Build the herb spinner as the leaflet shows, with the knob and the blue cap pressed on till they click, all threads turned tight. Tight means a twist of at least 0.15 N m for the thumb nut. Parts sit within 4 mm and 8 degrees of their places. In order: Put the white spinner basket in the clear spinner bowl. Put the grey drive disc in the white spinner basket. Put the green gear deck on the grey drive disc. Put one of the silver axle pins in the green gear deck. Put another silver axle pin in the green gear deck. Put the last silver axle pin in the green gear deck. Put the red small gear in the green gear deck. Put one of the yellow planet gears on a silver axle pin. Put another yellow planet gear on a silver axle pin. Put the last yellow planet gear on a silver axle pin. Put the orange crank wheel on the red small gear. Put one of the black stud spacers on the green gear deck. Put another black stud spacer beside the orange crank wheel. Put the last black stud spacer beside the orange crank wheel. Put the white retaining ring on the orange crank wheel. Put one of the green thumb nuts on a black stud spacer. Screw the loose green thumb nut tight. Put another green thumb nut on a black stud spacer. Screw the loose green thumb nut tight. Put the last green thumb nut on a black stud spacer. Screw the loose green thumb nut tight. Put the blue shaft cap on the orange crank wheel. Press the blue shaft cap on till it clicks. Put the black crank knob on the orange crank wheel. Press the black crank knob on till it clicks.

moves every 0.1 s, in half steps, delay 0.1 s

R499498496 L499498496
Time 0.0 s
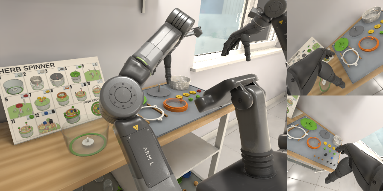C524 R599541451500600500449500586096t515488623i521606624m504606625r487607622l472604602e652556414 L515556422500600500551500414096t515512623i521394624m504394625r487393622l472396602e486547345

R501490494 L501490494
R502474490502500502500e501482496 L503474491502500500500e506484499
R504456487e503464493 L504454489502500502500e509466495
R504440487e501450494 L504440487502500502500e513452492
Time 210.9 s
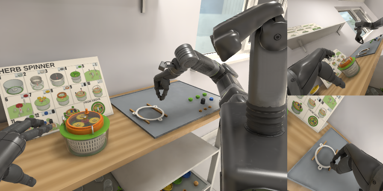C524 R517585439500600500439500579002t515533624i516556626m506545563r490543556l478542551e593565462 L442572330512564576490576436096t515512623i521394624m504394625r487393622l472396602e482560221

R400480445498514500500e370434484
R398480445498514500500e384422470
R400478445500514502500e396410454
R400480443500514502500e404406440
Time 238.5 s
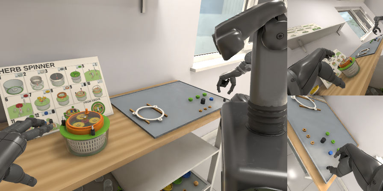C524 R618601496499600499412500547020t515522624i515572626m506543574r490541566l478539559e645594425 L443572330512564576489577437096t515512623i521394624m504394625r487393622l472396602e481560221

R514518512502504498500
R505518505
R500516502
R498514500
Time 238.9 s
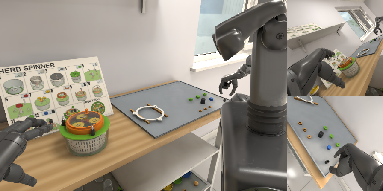C524 R621605498500600500412500548020t515522624i515572626m506543574r490541566l478539559e645595424 L443572330512564576489577436096t515512623i521394624m504394625r487393622l472396602e481560221

R498508498
hold
R498498498
hold
hold
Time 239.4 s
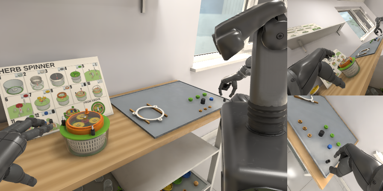C524 R621606498500600500413500548020t515522624i515572626m506543574r490541566l478539559e645596423 L443572330512564576489577436096t515512623i521394624m504394625r487393622l472396602e481560221

hold
hold
R495498497
hold
R496498499
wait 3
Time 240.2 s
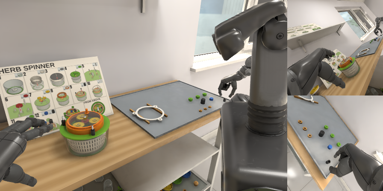C524 R620606498500600500413500548020t515522624i515572626m506543574r490541566l478539559e645596423 L443572330512564576489577436096t515512623i521394624m504394625r487393622l472396602e481560221

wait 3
R497502492t500504500i500494500
R494508489
R494516485t500504500i500494500
R494518487t500504500i500494500
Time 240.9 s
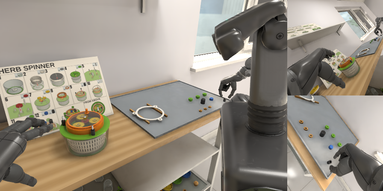C524 R620608497500600500413500548015t515526624i515567626m506543574r490541566l478539559e646597422 L443572330512564576489577436096t515512623i521394624m504394625r487393622l472396602e481560221

R495518491i500494500
R497512496t499503500i500494500
R498506498t500504500i501494500
Rt500504500i501494500
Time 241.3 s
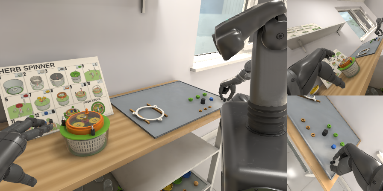C524 R619611495500600500413500548006t515530624i516559626m506544574r490541566l478539559e646600420 L443572330512564576489577436096t515512623i521394624m504394625r487393622l472396602e481560221

Rt500504500i501493499
Rt500501500i500497499
Rt501506498i501493497m500500499r500500499l501500499
R500496500t501512496i502488495m500500497r500500497l501500497
